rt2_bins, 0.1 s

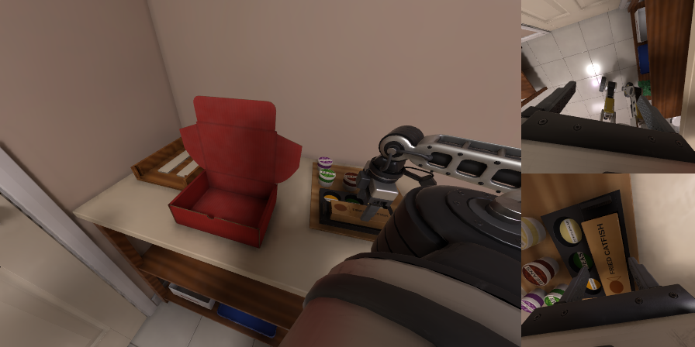R 150 -516 76, 6 -10 -99, -50 86 -11, 71. L 360 201 181, 0 0 -100, 0 -100 0, 110. Base. Head -44 36. Camera 103 -61 444, 58 -56 -59, -69 -72 0

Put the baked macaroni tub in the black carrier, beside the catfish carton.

0 129 118 133 126 124 108 92 128 128 128 128 128 128 0 128 128 128 128 128
